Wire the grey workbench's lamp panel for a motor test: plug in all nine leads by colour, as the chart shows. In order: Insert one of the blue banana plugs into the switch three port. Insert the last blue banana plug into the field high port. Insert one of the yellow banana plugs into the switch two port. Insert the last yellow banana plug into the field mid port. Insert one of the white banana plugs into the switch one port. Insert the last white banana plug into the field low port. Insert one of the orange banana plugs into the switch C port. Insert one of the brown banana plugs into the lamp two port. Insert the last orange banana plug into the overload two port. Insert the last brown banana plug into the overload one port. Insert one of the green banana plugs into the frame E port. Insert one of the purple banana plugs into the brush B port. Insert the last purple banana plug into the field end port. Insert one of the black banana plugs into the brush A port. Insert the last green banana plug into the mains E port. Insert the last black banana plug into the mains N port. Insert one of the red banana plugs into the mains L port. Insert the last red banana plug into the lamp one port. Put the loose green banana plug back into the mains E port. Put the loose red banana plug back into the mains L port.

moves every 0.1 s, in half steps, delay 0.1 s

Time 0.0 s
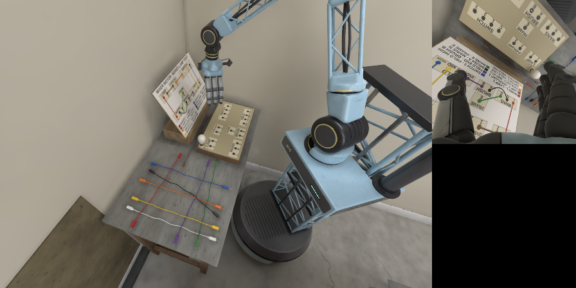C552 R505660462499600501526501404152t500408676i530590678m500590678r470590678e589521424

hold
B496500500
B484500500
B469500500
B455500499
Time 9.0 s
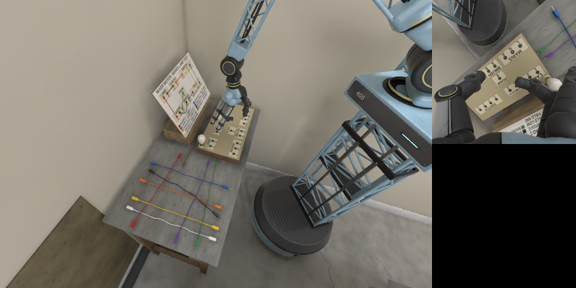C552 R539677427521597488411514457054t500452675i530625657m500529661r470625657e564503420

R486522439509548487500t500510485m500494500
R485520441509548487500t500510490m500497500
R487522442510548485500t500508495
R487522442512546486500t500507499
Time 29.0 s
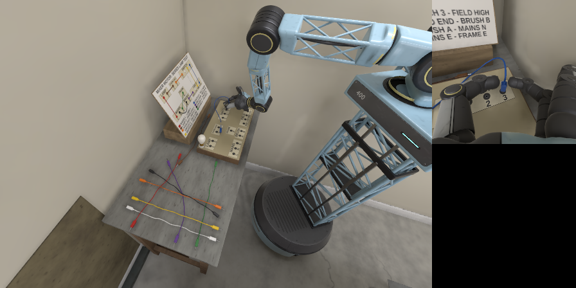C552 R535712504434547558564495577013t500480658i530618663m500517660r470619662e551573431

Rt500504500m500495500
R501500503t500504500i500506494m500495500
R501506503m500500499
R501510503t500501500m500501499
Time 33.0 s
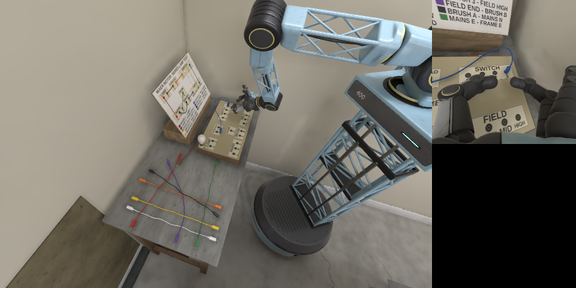C552 R544703486442560555547470583023t500476658i530623658m500522660r470624657e544561409

R473502455520468443500
R473502455519468445500
R472502457517468448500
R472502457516468450500
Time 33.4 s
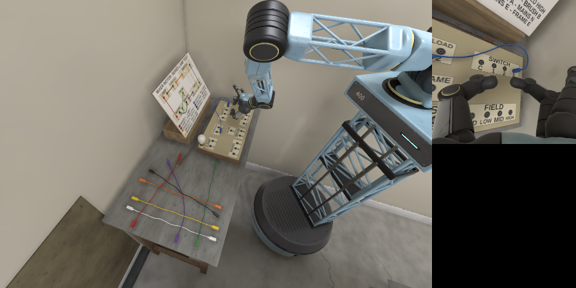C552 R540704477454572552510446584023t500476658i530624657m500522660r470624657e540558385

R475502461517466453500e497504391
R475502461516466454500e501512395
R475504461515466454500e505510402
R475504461515466452500e508508412
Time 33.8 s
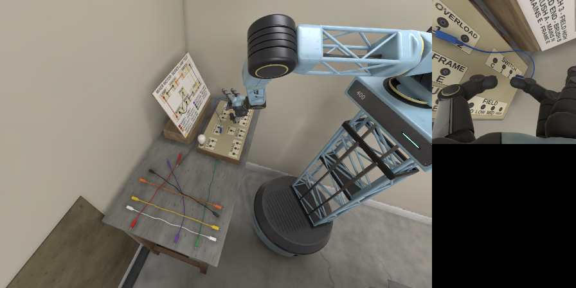C552 R535705468466579552472439574023t500476658i530624657m500522660r470624657e541559364

R475502461515464452500e511508416
R476502459515464452500e512506428
R477502461516462450500e512502437
R475502461515462449500e512500445
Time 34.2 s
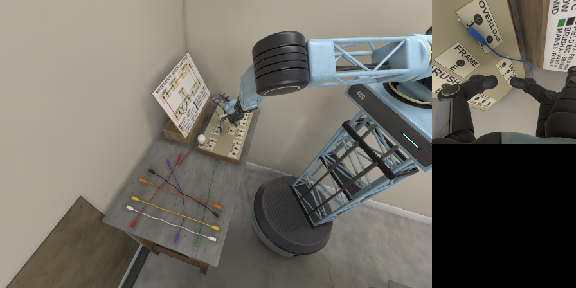C552 R531705460479581554435447554023t500476658i530624657m500522660r470624657e543560349

R475504461515464449500
R475502461515464449500
R478504460510462449500
R479504462504462453500
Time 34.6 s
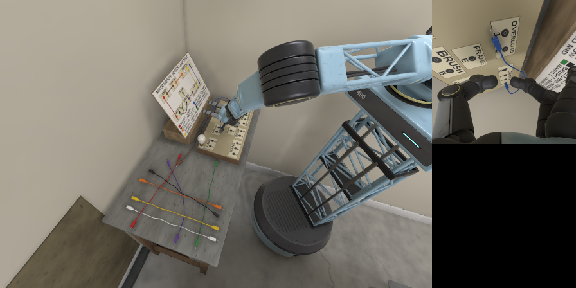C552 R527706452493580559408471528023t500476658i530624657m500522660r470624657e545559343

R480504468492464462500
R483506471482466473500
R486508479476472486500
R490514484476480495500
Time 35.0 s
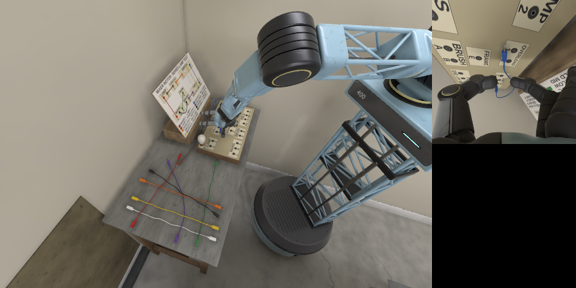C552 R524708446496586551400493505023t500476658i530624657m500522660r470624657e543549355

R494516490483488498500
R498514495491494500500
R499508497495498502500
hold
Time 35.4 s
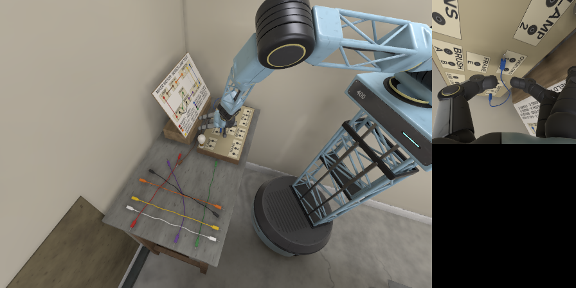C552 R523710444494589544400494499023t500476658i530624657m500522660r470624657e542546362

hold
hold
hold
R500510500500502500500
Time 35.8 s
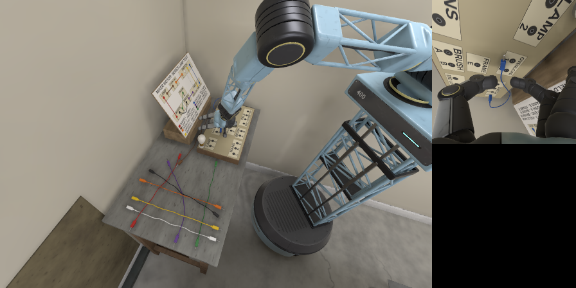C552 R523710444494590544400493499023t500476658i530624657m500522660r470624657e542546363

R499524502500506500500
R500540504500508500500
R500548504498508499500
R499544502497506501500
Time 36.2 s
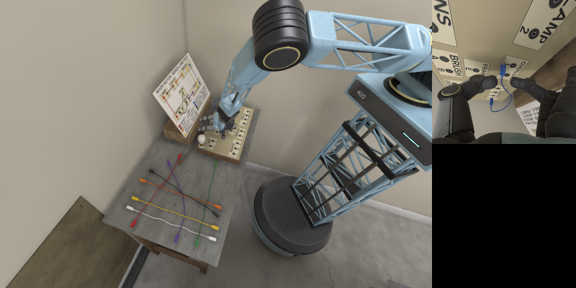C552 R523717445496590544400494504023t500476658i530624657m500522660r470624657e541552366

R499534502499504502500
R500522500
R498512499
R498508499
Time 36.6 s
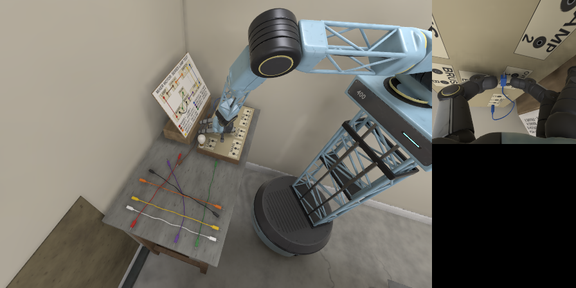C552 R522722445497590544400493506023t500476657i530624657m500522660r470624657e541556367

Rt500500501
hold
Rt500500502
Rt500500503
hold
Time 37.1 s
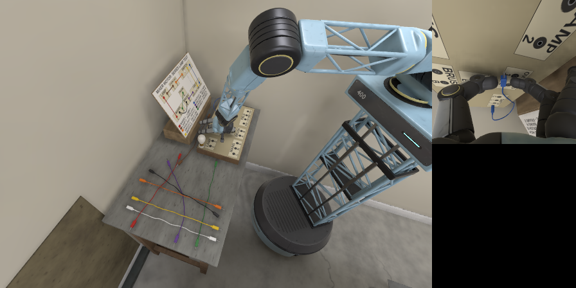C552 R523722445497590543400494506022t500477657i530624657m500522660r470624657e541556368

Rt500499503
hold
Rt500500502m500498500
Rt500504501m500495500
Rm500495500
R498508499m500495500
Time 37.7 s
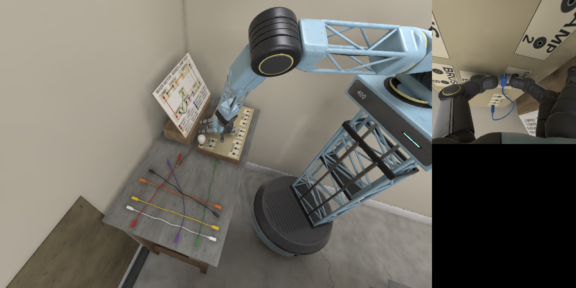C552 R523722445497590543400494506017t500479657i530624657m500518660r470624657e541556368

Rt500503501m500495500
Rm500495500
Rt500503501m500495500
Rt500503501m500498500
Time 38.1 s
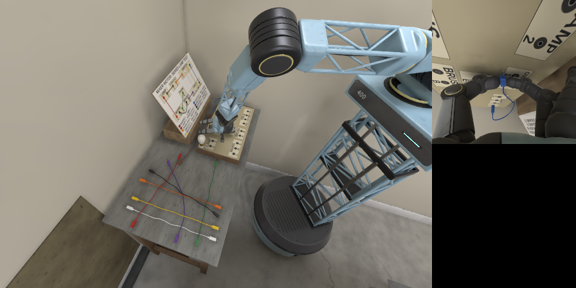C552 R523722445497590543400494506010t500481657i530624657m500514661r470624657e541556368

Rt500500501i500499501m500497498r500499500
Rt500503498i500494505m500492495r500496503
Rt500505497i500493506m500487492r500493506
Rt500506497i500492506r500492506
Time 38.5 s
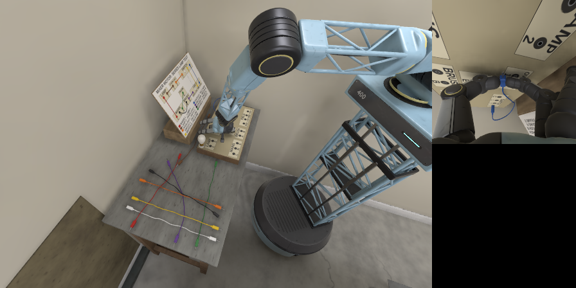C552 R523722445497590543400494506007t500481656i530620661m500512659r470621660e541556368

Rt500507498i500492506m500488494r500492506
Ri500492506r500492506
R498504499i500492505r500492505
Ri500492505r500492505
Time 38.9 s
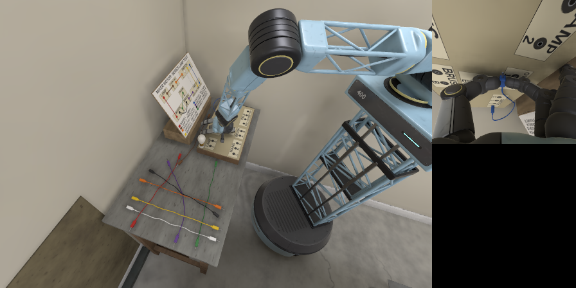C552 R523722445497590543400493506006t500482656i530612667m500511659r470611667e541556368

Ri500492505r500492505
Ri500492505r500492505
Ri500492505r500492505
Ri500492505r500492504
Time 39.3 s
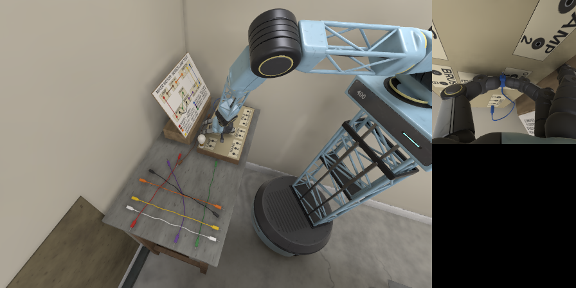C552 R522722445496590543400493506006t500482656i530610668m500511659r470601673e541556367

hold
hold
Ri500492505r500497501
R502500501
R502492501
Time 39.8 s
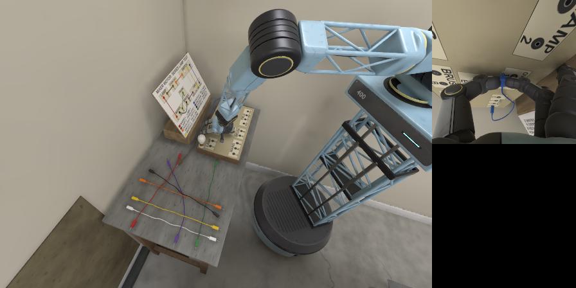C552 R522722445496590543400493506006t500482656i530609668m500511660r470595676e541556367

R504476502
R504462500t500507497i500492505
R503454499i500492504
R500456500t500504498i500494503m500492496
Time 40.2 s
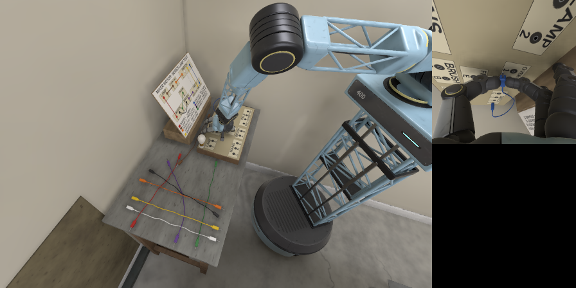C552 R522717445496590543400493506006t500482657i530602673m500511660r470594676e541550367

R500472500t500502499i500496502m500495497
Ri500496502
R500500500m500495497
hold
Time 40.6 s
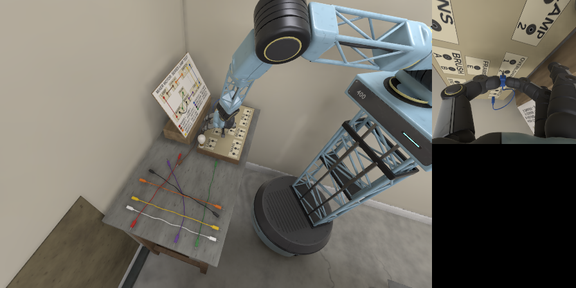C552 R523712445496590543400493506007t500481657i530596676m500512660r470594676e542546367

hold
hold
R503498504498506504500
R507498508496512507500
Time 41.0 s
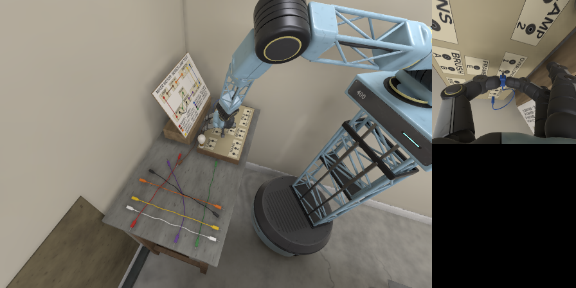C552 R522712445496590543400493506007t500481657i530595677m500512660r470594676e542546368

R517496515495522515500
R525496522494530521500
R531494527490540529500t500503499m500494497
R536494531490546533500t500504498m500493496
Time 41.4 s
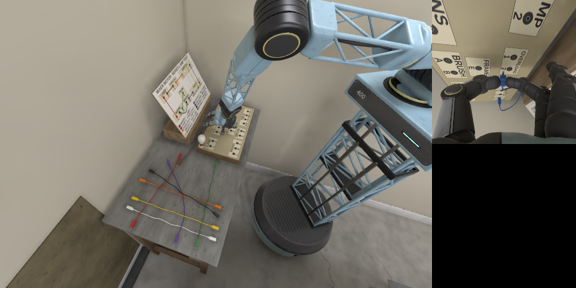C552 R526711448493591540404482524007t500481657i530595677m500512660r470594676e542545371

R537492537489550535500t500505498m500491496e501496530
R538494535490550538500t500506497m500490495e500500531
R539492533492550538500t500507497m500489494e501500538
R542492537492550538500m500488493e501500543
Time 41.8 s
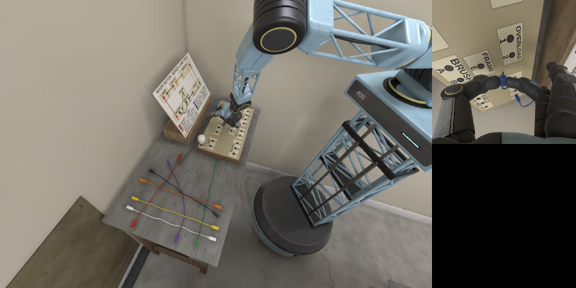C552 R533710455483591537426464557006t500482657i530595677m500511660r470594676e541544378

R544494538492550538500e502502550
R542494537494548539500t500508496m500487493
R542494537495546540500
R542492537495546540500
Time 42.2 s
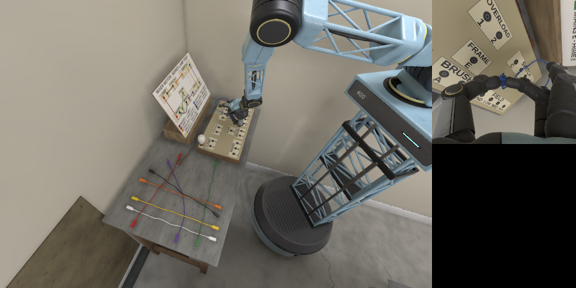C552 R540708463472588539462453579006t500482657i530595677m500511660r470594676e542545388

R542492537495544540500
R542492537494544542500
R545494539495542545500e514520583
R546492541494542546500e519524590
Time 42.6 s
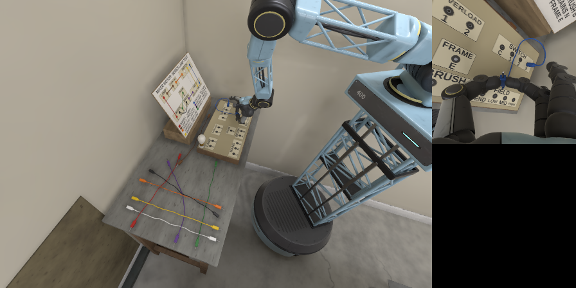C552 R549706471462580546504452587006t500482657i530595677m500511660r470594676e544547404

R548492542495540549500
R548492542496538552500
R550494543496536552500
R550494543495534554500
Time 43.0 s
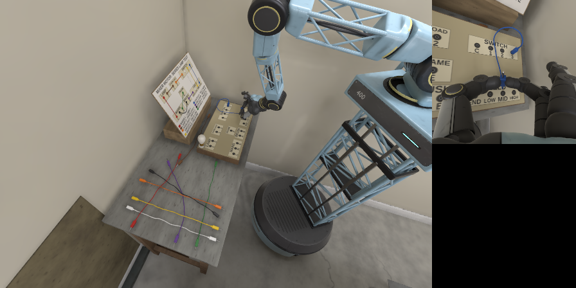C552 R558704480451567555543464583006t500482657i530595677m500511660r470594676e549553425

R548494542494530555500e550560606
R546496541495526554500
R539504533496518547500
R531514527498514539500
